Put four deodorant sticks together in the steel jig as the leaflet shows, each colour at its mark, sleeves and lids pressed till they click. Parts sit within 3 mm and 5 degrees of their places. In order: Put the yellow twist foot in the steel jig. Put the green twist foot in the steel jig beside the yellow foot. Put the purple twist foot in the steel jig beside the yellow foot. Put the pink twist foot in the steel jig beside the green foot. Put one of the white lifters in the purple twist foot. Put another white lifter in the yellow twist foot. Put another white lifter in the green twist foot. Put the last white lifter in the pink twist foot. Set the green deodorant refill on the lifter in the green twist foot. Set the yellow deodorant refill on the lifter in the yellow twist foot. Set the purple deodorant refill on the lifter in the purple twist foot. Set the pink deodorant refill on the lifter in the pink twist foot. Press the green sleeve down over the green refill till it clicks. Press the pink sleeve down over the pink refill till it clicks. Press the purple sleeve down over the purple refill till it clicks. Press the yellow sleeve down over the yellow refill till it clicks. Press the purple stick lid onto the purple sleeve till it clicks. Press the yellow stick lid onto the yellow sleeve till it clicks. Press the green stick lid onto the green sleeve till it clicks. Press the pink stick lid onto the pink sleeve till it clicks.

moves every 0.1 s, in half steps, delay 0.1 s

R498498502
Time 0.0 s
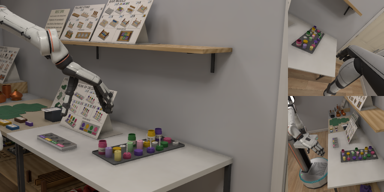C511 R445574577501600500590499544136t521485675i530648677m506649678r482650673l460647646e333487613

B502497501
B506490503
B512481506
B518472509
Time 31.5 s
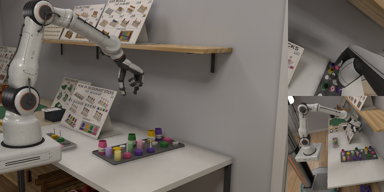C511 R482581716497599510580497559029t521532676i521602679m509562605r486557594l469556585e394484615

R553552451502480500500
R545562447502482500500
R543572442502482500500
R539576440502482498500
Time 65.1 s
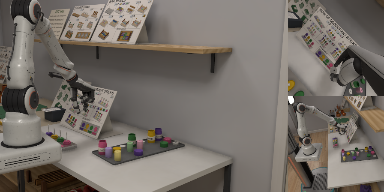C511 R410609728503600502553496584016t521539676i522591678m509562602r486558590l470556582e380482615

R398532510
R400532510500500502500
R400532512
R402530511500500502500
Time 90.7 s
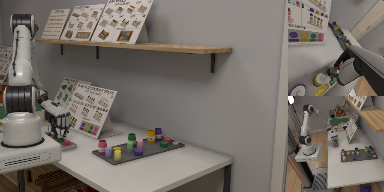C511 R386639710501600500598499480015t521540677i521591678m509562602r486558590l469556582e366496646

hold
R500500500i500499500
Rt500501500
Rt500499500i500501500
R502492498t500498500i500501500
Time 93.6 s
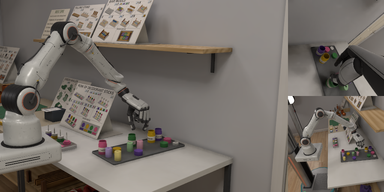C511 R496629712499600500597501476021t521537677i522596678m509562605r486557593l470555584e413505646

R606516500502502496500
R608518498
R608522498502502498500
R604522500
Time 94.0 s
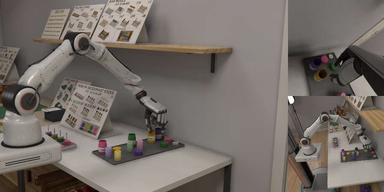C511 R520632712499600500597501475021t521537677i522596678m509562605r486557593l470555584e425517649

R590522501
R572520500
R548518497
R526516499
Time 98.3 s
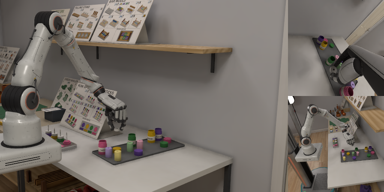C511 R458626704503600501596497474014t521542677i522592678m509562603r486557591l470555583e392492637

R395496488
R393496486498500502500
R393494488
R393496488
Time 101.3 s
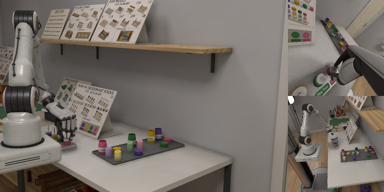C511 R397639698502600499596498474014t521542677i522592678m509562603r486557591l470555583e370493641

R500498498
Rt501502500i500498500m500500499r500500499
R500500498t500501500i500499500
Rt500499500i500501500m500500501r500500501
Rt500499500m500500501r500500501
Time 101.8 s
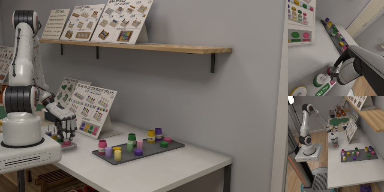C511 R397639698502600499596498474014t521541677i522592679m509562602r486557591l470555582e370493641

R502492498t500498500i500502500
R502470498t500497500i500503500
R506446498t500494500i500506500
R522424495i499504500m500500501r500500501l500500501
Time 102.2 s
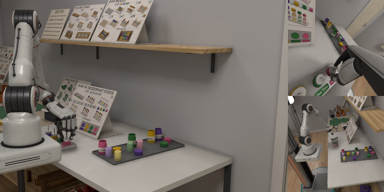C511 R397637698502600499596498474017t521539677i522594679m509562603r486557592l470555582e371492639

R544416492t500498499m500500502r500500502l500500502
R569438488
R591468485l501500501
R605494484
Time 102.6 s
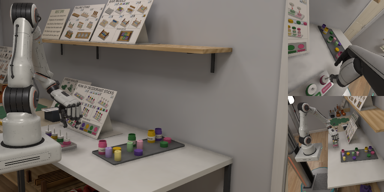C511 R406621696501600500597499474023t521535677i521598679m509562605r486557593l469555584e375485626

R607510484
R607518482500500496500
R607518482
R609518480
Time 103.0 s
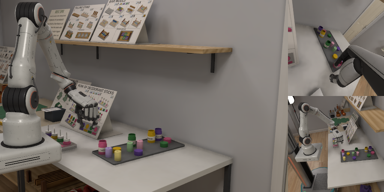C511 R429622693501600499597499474023t521536676i521598679m509562605r486557594l470555584e382485625

R609518482502500496500
R607518482
R607518482
R607518482502500494500
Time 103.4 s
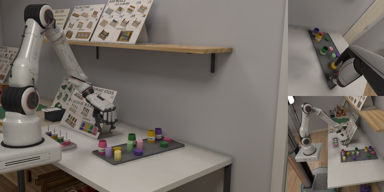C511 R453626690501600500597499474023t521536676i521598679m509562605r486557594l470555584e390487628

R601518482
R589520485
R571522488
R546520491
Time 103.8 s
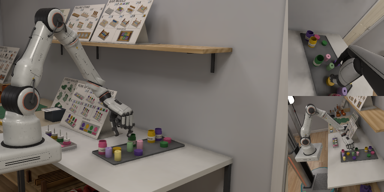C511 R475630686502600500597498474023t521536676i521598679m509562605r486557594l470555584e401491632

R524516495
R508510498
hold
hold
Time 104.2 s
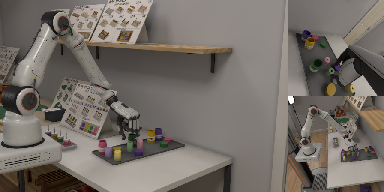C511 R482634685503600500597497474023t521536676i521598679m509562605r486557594l470555584e405494634

hold
hold
R500522498
R502542496
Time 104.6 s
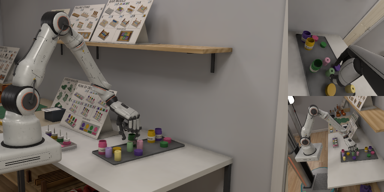C511 R482634685504600500597497474023t521536676i521598679m509562605r486557594l470555584e405494634

R502542496
R502524498500500498500
R500510498
hold
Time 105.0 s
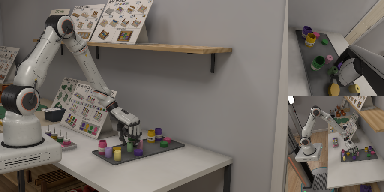C511 R482642685504600500597496474023t521536676i521598679m509562605r486557594l470555584e408498638

R498498498
hold
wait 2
Rt500504500i500493499
hold
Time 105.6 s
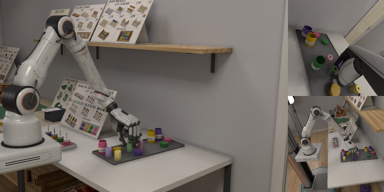C511 R482642685504600500597496474023t521536676i521598679m509562605r486557594l470555584e408498639

Ri500493499
Rt500503500i500495500
Rt500503500
Rt500499500i500501500
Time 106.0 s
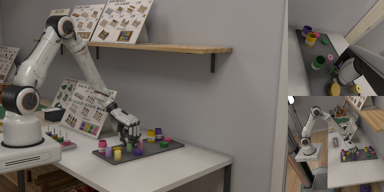C511 R482642685504600500597496474015t521540676i521591678m509562605r486557594l470555584e408498639

Rt500502500i500497499
Rt500506499i501493498m500500496r500501497l500501497
Rt501509498i502490498r500500496l501500496
Rt501509498m500500495r500500496l501501496
R496488498t501510498i501491498m500500495r500500496l501501496
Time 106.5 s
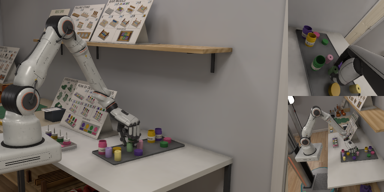C511 R482642685504600500597496474014t521540677i522589678m509562602r486558591l470556582e408498639

R488466501r500500496
R466448508m500500496r499500496l500501497
R439444513m500500496r499501496l500501497
R419450519
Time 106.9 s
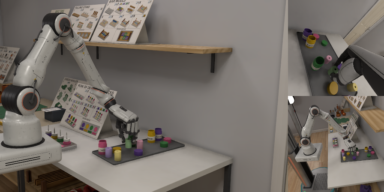C511 R479636686505600500597496474014t521541677i522589678m510562597r486557586l470557578e404494635

R409460521m500500496r500501496l500501497
R403472523m500500496r500501496l500501497
R399480524
R401484524m499501497r500502498l500501498
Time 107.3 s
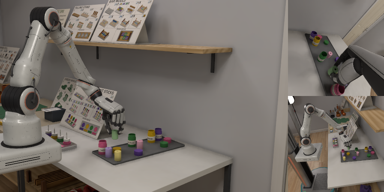C511 R457627692506600500596495474014t521541677i522589678m510562591r486558581l469559574e390488631

R401486524
R401486524
R401486524m500501499r499502499
R401486524
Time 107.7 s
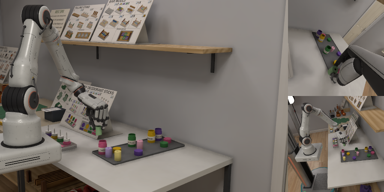C511 R438624697506600500596495474014t521541677i522589678m509563589r486560580l469560572e384487631

R401488524
R399488524
R399488524
R401490524
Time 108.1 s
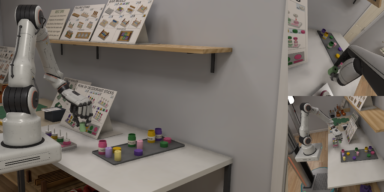C511 R416621702505600500596495474015t521541677i522589678m509564589r485561579l469560572e377487631

R403490525
R411494523
R425498518
R445502513
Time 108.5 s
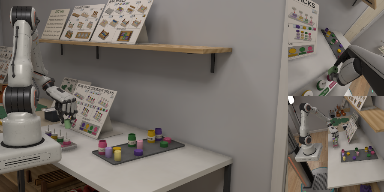C511 R393619709505600500596495474015t521541677i522589678m509564589r485561579l469560572e369490636

R468506508
R484506503
R494502500
hold
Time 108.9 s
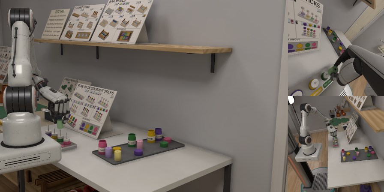C511 R386620710504600500597496474015t521541677i522589678m509564589r485561579l469560572e367491637

R502498498500500502500
hold
hold
R502508498
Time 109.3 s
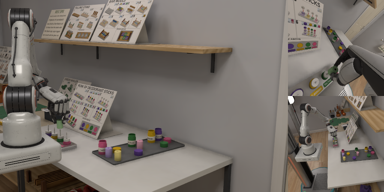C511 R386620710503600500597497474015t521541677i522589678m509564589r485561579l469560572e367491637

R502518498
R502528498
R502534498
R500536498
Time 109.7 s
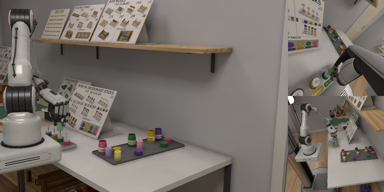C511 R386624710503600500597497474015t521541677i522589678m509564589r485561579l469560572e367492639

R500530498
R500518498
hold
hold
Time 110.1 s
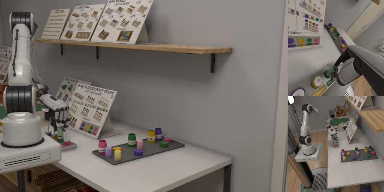C511 R386631710503600499597497474015t521541677i522589678m509564589r485561579l469560572e366494643

hold
R502500498t501507498i501493498
Rt500502499i500498499
Rt500499500i500501500
Rt500499500i500501500
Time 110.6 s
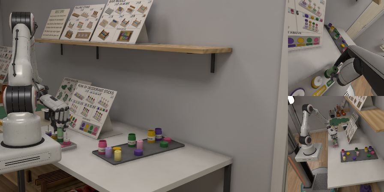C511 R386631710503600500597497474015t522540676i522589678m509564589r485561579l469560572e366494643

R500496498t500498500i500502500
R500490498t500498500i500502500
R500470498t500495500i500506500m500499502r500499502l500499502
R506448496500502500500t500497500m500500503
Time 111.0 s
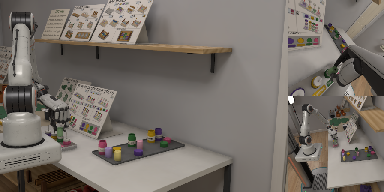C511 R386629710503600500597497474019t521538676i522592678m509564589r485561579l469560572e366493642

R525432481500506500500m500498510r500497508l501498506
R548436463500514500500m500499508r500498505l502497509
R571462450500522500500m500500507r500498509
R585494441500526500500m500501505r500499507l500500504
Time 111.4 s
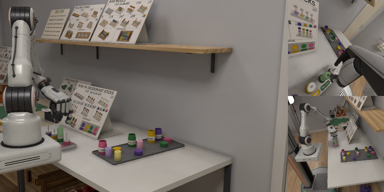C511 R391617706503600500595497469023t521535676i522597678m509562597r486558586l469557578e370488633

R593512437498530500500m500501505r500499506l500500503
R592518435498532500500r500500503
R590520435500534498500m499500503
R590520435500534498500r500500501l501499501
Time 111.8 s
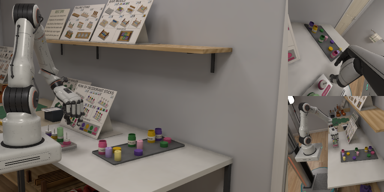C511 R410618693501600499587499450024t521535676i522598678m509563602r486557593l469556584e377486629

R591520437498534498500m500499502
R589520437498536498500m500499502
R589520437498536496500
R590520435498534496500
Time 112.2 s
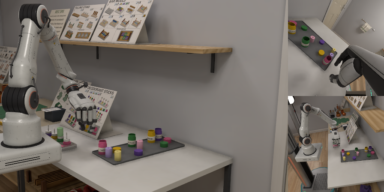C511 R430623680501600499571499429024t521535676i522598678m509562605r486557594l470555585e384487629

R590520435498532498500
R588520435500532498500
R591520437500532496500
R589520437498530496500
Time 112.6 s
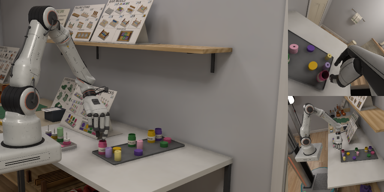C511 R450627666500600499551499414023t521535676i522598678m509561605r486557594l470555585e394489630

R575522446498524498500
R562522456498518498500
R538520472500510496500
R517518485500504496500
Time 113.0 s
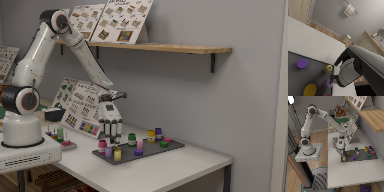C511 R466632654500600498534498406023t521535676i522598678m509561605r486557594l470555585e405493631

R504510494
hold
hold
R500522498
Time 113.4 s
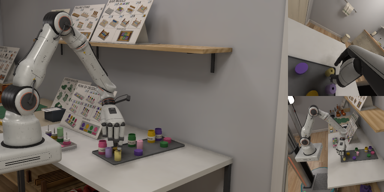C511 R469634653501600498532498405023t521535676i522598678m509561605r486557594l470555585e407494632

R502542498498500498500
R502540498
R500524500
R500512498
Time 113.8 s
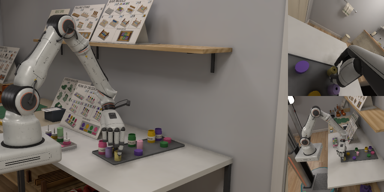C511 R469642653502600497532496405023t521535676i522598678m509561605r486557594l470555585e411498637

hold
hold
hold
R498498498
hold
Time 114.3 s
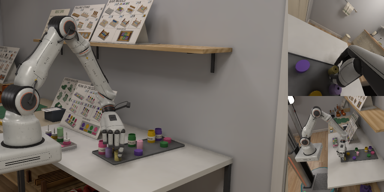C511 R469643652502600497532496405023t521535676i522598678m509561605r486557594l470555585e411498637

hold
R498498498
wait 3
Rt500505500i499495500
hold
Ri500495500
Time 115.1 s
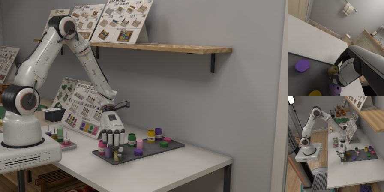C511 R469643652502600497532496405018t521538676i521595678m509561605r486557594l470555585e411498637

Rt500504500i500494500
Ri500494500
Rt500499500i500497500
Rt500502499i500496498m500500499r500500499l500500499
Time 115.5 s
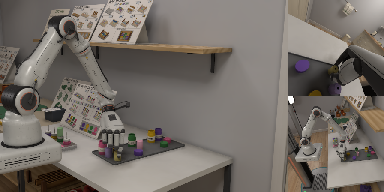C511 R469643652502600497532496405015t521540677i521591679m509561605r486557594l470555585e411498637

Rt500507498i501493497m500500496r500501496l501501497
Rt501511497i501491497m500499495r500500496l501501496
Rm500500495r500500496l501501496
R498484500t501510498m500500495r500500496l501501496
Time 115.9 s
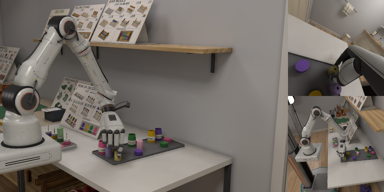C511 R469643652502600497532496405014t521540676i522589677m509561601r486557590l470556581e411498637

R496462502m500500495r500500496
R484438509m500500496r500501496l501501497
R467422520m500500496r500501496l500501497
R452422533m500500496r500501496l500501497
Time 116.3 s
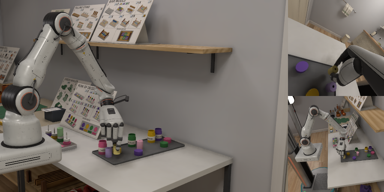C511 R467633654502600497532497405014t521541676i522590678m509562596r486557586l470557577e407494633

R436438544
R425454554m500501496r499501497l500501497
R419468559
R417478561m500501497r500502498
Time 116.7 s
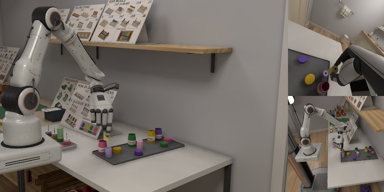C511 R452620665503600497532496405014t521541676i522590678m509562591r486558582l469559574e397489630

R415486561
R413492561m500501499r500502498
R415494561
R413494561
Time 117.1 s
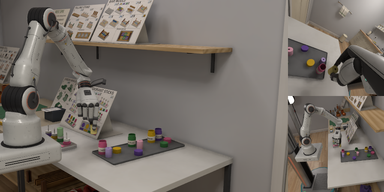C511 R434617679503600497532496405014t521541676i522590678m509563589r486560580l469559573e390490634

R415494561
R413494561
R415494561
R417494561
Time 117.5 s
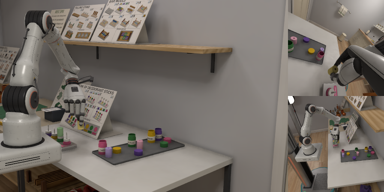C511 R415616693503600496532496406015t521541676i522590678m509564589r486560580l469559572e385493641

R415494561
R413494561
R413496563
R415500563
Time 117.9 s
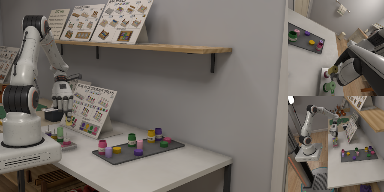C511 R397614707502600496532496405015t521541676i522590678m509564589r486560580l469559572e378498649

R417506561
R425512554
R438518546
R458522530
